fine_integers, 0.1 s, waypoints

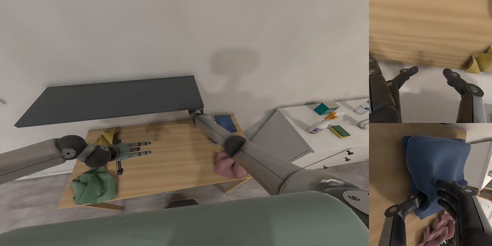R 652 -267 66, 2 -62 -78, 3 -78 62, 25, tips 0 -21 145, 23 20 147, 0 21 147, -23 21 147. L 447 245 203, 51 -10 -85, 5 99 -9, 50, tips 0 35 145, 23 -102 130, 0 -33 147, -23 -102 129. Base. Head -6 52. Camera 130 -6 802, 61 -7 -79, -10 -99 0
65164,-26696,6601,24719,454,104,2498,0,-2135,14455,2303,2009,14652,0,2133,14687,-2303,2123,14667,44666,24511,20293,282,25969,-1375,5024,0,3510,14464,2303,-10216,12965,0,-3284,14650,-2303,-10246,12907,0,0,0,-1049,9077

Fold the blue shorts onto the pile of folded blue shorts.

64993,-26586,6895,24728,452,94,3562,0,-2961,14570,2303,2391,14653,0,2371,14635,-2303,2345,14656,44663,24471,20245,444,25953,-1464,5058,0,3518,14459,2303,-10281,12932,0,-3274,14657,-2303,-10275,12881,7,13,-7,-887,8930
